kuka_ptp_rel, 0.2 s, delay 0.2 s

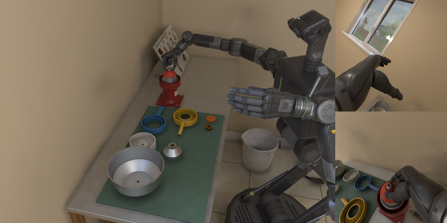R joints 58 75 -46 49 128 -67 -11, 497 -580 217, 16 70 -70, 98 -22 0, 15, tips 15 25 125, 15 68 126, 6 44 68, -10 42 60, -21 41 54. L joints 51 64 12 126 64 -65 95, 415 308 601, 66 -75 -10, -72 -59 -36, 96, tips 15 12 123, 21 -106 124, 4 -106 125, -13 -107 122, -28 -104 102. Torso joints 300. Base. Camera 718 999 1064, -10 -80 -59, -99 15 -3

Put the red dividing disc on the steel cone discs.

R: PTP_REL {A1 -1.02, A2 -0.06, A3 0.17, A4 0.05, A5 0.62, A6 0.54, A7 -0.61}
R: GRIP(0.9)
